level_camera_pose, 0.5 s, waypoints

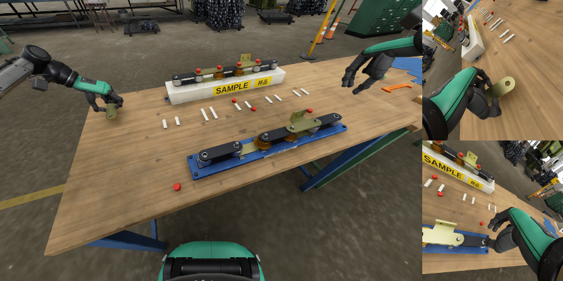R 411 212 381, 0 100 1, 0 -1 100, 22, tips 15 28 124, 23 65 125, 6 65 125, -10 40 66, -22 39 59. L -398 358 456, 0 100 0, -92 0 -38, 19, tips 17 -22 107, 17 -68 108, 6 -44 66, -10 -42 58, -22 -41 53. Base. Head 0 40. Camera 391, 0 77 64, 100 0 0
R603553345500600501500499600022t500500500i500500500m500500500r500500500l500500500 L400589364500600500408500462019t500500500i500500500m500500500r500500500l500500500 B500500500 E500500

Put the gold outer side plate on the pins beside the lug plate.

Rm500501500 L415582359500600500415500447004t501486494i503515493m500499498l501499498
